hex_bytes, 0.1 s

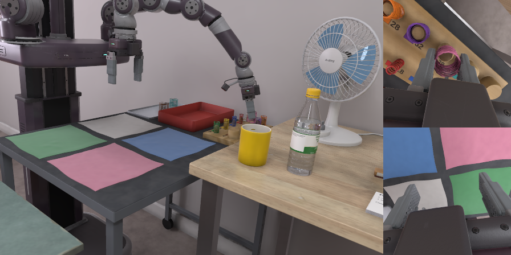R -200 176 1042, 0 100 0, -62 0 -78, 94. L 267 328 1286, 26 96 -4, -16 0 -99, 37. Base. Camera 421, 2 30 95, 100 -7 0

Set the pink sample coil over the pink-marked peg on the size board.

8008008008008008000007F680280D800800800A3C800800800
